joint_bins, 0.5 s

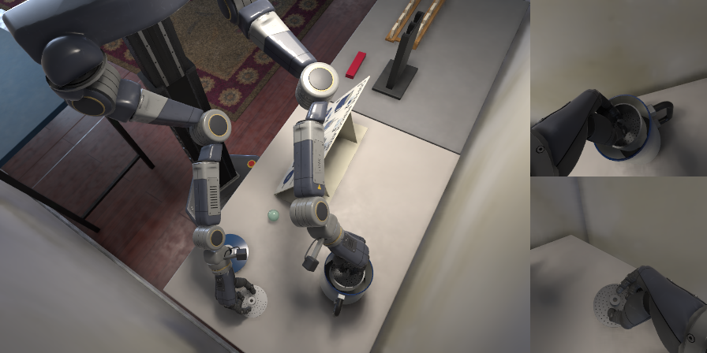R joints -53 43 109 73 -8 -24 -3, 568 -234 17, 43 31 -85, 59 -81 0, 20, tips 15 23 124, 15 71 125, 6 43 74, -10 40 66, -21 39 60. L joints -6 71 -90 35 40 -60 95, 699 11 141, 12 -16 -98, -83 -55 -1, 3, tips 15 -34 125, 15 -60 126, 6 -45 64, -10 -42 58, -22 -41 53. Torso joints 653. Base. Camera 761 -195 1028, -42 22 -88, 63 77 -11

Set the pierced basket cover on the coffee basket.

129 127 127 125 128 129 128 44 128 131 127 128 126 128 128 128 128 128 128 128 128 128 128 126 126 129 123 127 131 128 2 127 129 128 128 126 128 128 128 128 128 128 128 128 128 128 128 128 128 128
